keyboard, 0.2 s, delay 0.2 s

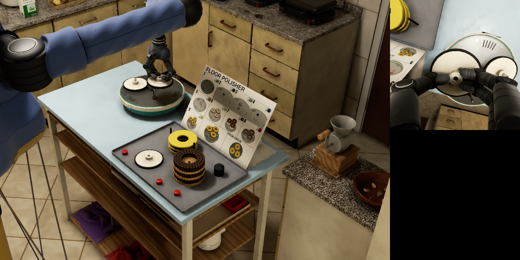R -148 1207 2088, -1 100 -1, -82 0 57, 19, tips 0 -21 158, 15 19 160, -15 21 161. Base. Camera 1393, 0 58 81, 100 -1 0

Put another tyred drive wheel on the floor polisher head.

> d4 r2 w43 x15
